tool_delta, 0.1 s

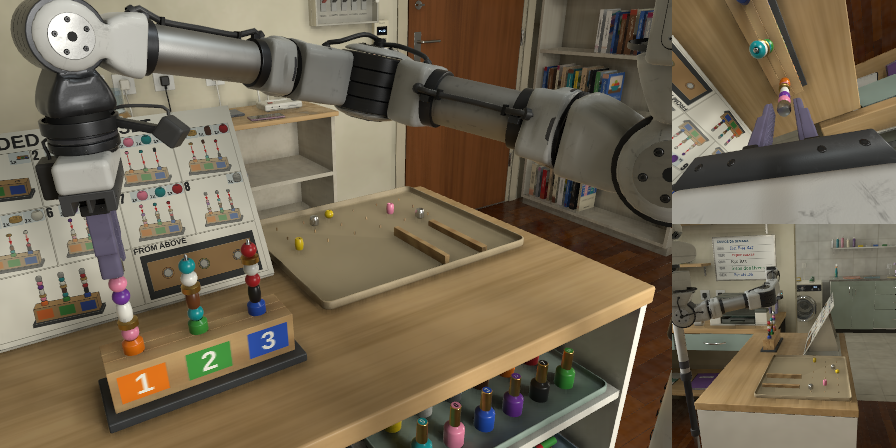R -244 243 497, 0 100 2, 30 2 -95, 27. Base. Camera 426, -1 39 92, 100 3 0

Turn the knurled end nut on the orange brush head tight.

R500499500500500482484 B500500500
